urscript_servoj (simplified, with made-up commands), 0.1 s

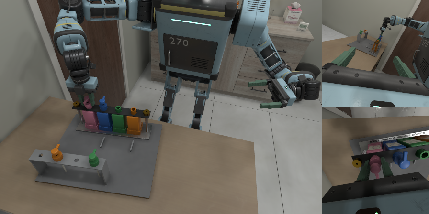R joints 119 55 -112 96 -85 76 -154, 503 -342 960, 0 0 -100, -23 97 0, 31. L joints -4 36 36 121 -54 77 -59, 331 323 1052, 38 -92 -7, -92 -39 8, 110. Torso joints 469. Base. Camera 1041 139 1560, -70 -20 -69, -30 95 3
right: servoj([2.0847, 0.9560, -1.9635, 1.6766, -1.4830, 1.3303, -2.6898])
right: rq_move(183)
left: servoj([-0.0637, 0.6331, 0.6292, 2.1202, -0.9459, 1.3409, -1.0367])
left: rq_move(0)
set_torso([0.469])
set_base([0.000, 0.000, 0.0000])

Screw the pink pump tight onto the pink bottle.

right: servoj([2.1020, 0.9518, -1.9857, 1.6764, -1.4728, 1.3213, -2.2547])
right: rq_move(204)
left: servoj([-0.0633, 0.6334, 0.6301, 2.1209, -0.9451, 1.3408, -1.0361])
